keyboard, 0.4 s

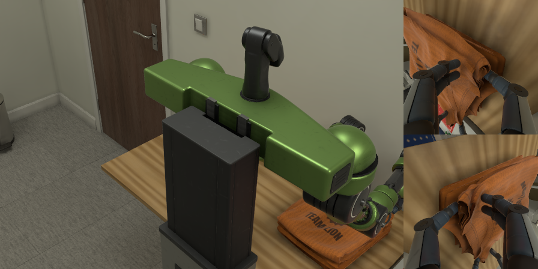R 651 1240 1257, -49 83 -28, -72 -56 -41, 37, tips 0 -27 146, 12 26 147, -12 26 146. L 510 1241 1424, -32 83 -46, 47 56 68, 37, tips 0 27 145, 12 -26 147, -12 -26 146. Base. Camera 2109, 0 58 82, 100 0 0

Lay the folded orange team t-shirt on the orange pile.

R> d4 r1 w2 l1 x1 thumb 0 0 -1 L> d3 r1 w3 l1
